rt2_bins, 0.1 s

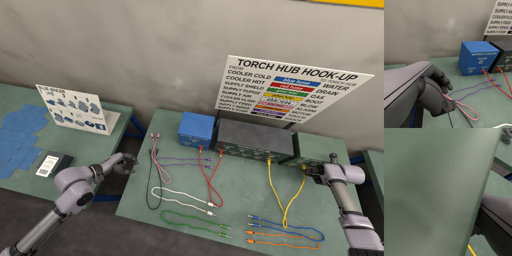R 347 -644 58, 24 45 -86, -20 -85 -50, 23, tips 15 28 124, 22 66 125, 5 66 125, -11 40 65, -27 37 59. L 345 267 220, -14 -57 -81, -99 8 11, 23, tips 15 -28 124, 22 -66 125, 5 -66 125, -11 -40 66, -27 -38 59. Base. Head 0 64. Camera 222 0 873, 44 0 -90, 0 -100 0

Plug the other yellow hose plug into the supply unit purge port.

0 114 132 132 128 128 128 192 128 128 128 128 127 128 128 127 128 128 128 129 128 128 128 118 131 121 136 126 138 194 128 128 128 128 128 128 128 128 128 128 128 128 128 128 128 128 128 128 128 128
